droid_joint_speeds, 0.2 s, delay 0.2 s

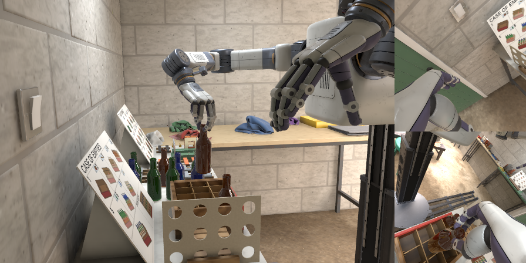R joints 88 50 -90 104 125 -77 -75, 432 -142 284, -1 1 -100, -57 82 1, 16, tips 15 32 124, 24 63 125, 6 63 125, -10 43 56, -22 42 51. L joints 110 112 -84 134 -93 78 -157, 349 430 390, 0 0 -100, -100 0 0, 96, tips 15 12 123, 21 -106 124, 4 -106 125, -13 -107 122, -28 -104 102. Torso joints 792. Base. Camera 581 895 467, -12 -97 -19, -99 13 -2

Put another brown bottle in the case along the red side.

[-0.05, -0.19, 0.00, 0.13, -0.11, 0.08, 0.08, 0.99, 0.000, 0.000, 0.000, 0.000, 0.000, 0.000, 0.000, 0.000, 0.000, 0.000, 0.000, 0.000, 0.000, 0.000, 0.000, 0.00, -0.02, 0.01, 0.00, 0.00, 0.02, 0.02, 0.00, 0.000, 0.000, 0.000, 0.000, 0.000, 0.000, 0.000, 0.000, 0.000, 0.000, 0.000, 0.000, 0.000, 0.000, 0.000, -0.004, 0.000, 0.000, 0.00]
